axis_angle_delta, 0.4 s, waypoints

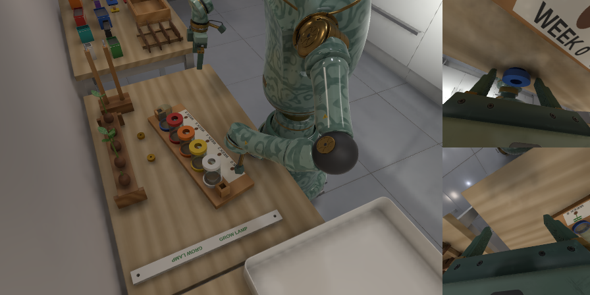R 402 -143 141, 14 2 -99, -8 100 1, 110. L 230 263 19, -39 -42 -82, 74 -67 0, 80. Base. Camera 422 918 821, -7 -65 -76, -99 12 -1

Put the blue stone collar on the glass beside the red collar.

right position: 0.0 0.0 -0.1; rotation: -0.68 -0.73 0.02 0.5
left position: 0.1 -0.1 0.2; gripper: 4.4
base: 0.0 0.0 0.0
